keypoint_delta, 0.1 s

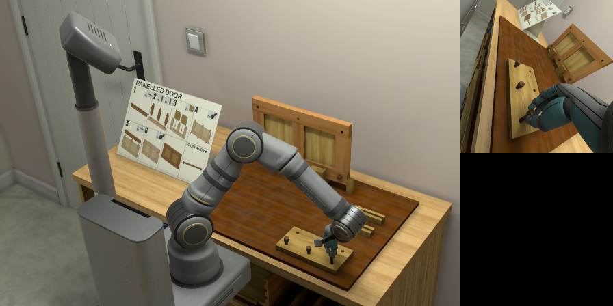R 197 1201 1352, 0 100 0, -14 0 99, 7, tips 13 31 104, 20 51 106, 5 50 105. Base. Camera 1269, -3 54 84, 100 6 0

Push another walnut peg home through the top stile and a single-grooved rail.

R482459526513498505518499491t501508497i499495498m500495498 B500500500
